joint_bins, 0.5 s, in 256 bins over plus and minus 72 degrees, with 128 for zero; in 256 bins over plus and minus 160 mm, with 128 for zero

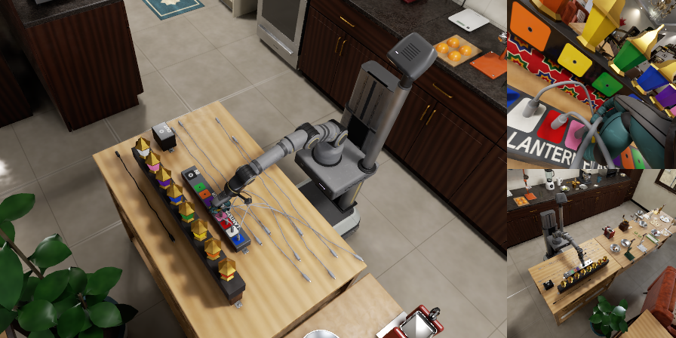R joints -9 50 -8 48 -8 46 30, 701 46 64, 3 7 -100, 95 -32 1, 9, tips 14 24 90, 15 54 91, 5 37 60. Torso joints 415. Base. Camera 1118 745 1444, -38 -47 -80, -82 57 5

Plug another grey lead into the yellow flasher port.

130 125 129 129 129 129 126 44 128 129 128 129 127 129 128 128 128 128 128 128 128
